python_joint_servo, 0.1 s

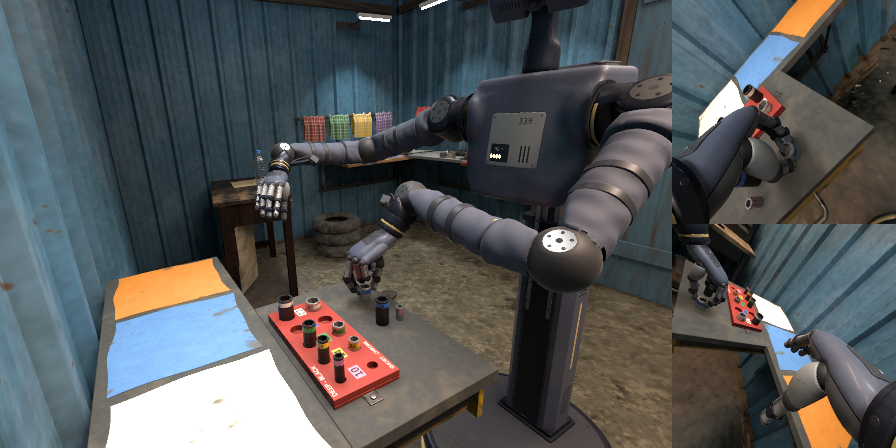R joints 24 70 -19 84 121 -64 -65, 527 -407 952, 20 28 -94, 53 77 34, 96, tips 15 -12 123, 21 106 124, 4 106 125, -13 107 122, -28 104 102. L joints 55 7 -83 103 20 -89 73, 451 -106 837, 0 0 -100, -97 26 0, 20, tips 14 -28 124, 24 -62 126, 6 -63 125, -9 -40 58, -21 -40 53. Torso joints 680. Base. Camera 850 501 1207, -46 -84 -29, -87 50 -5
right.servo_j([0.426, 1.230, -0.332, 1.464, 2.117, -1.113, -1.139])
right.gripper.move(0.096)
right.move_thumb(0.015, -0.012, 0.123)
right.move_index(0.021, 0.106, 0.124)
right.move_middle(0.004, 0.106, 0.125)
right.move_ring(-0.013, 0.107, 0.122)
right.move_little(-0.028, 0.104, 0.102)
left.servo_j([0.956, 0.121, -1.444, 1.797, 0.352, -1.550, 1.278])
left.gripper.move(0.020)
left.move_thumb(0.014, -0.028, 0.124)
left.move_index(0.024, -0.062, 0.126)
left.move_middle(0.006, -0.063, 0.125)
left.move_ring(-0.009, -0.040, 0.058)
left.move_little(-0.021, -0.040, 0.053)
torso.move(0.680)
base.move(0.000, 0.000, 0.000)

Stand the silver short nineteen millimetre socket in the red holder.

right.servo_j([0.427, 1.230, -0.332, 1.464, 2.117, -1.114, -1.138])
left.servo_j([0.998, 0.122, -1.425, 1.824, 0.398, -1.585, 1.277])
left.gripper.move(0.005)
left.move_thumb(0.016, -0.046, 0.119)
left.move_index(0.022, -0.052, 0.123)
left.move_middle(0.006, -0.055, 0.122)
left.move_ring(-0.010, -0.041, 0.058)
left.move_little(-0.021, -0.040, 0.052)
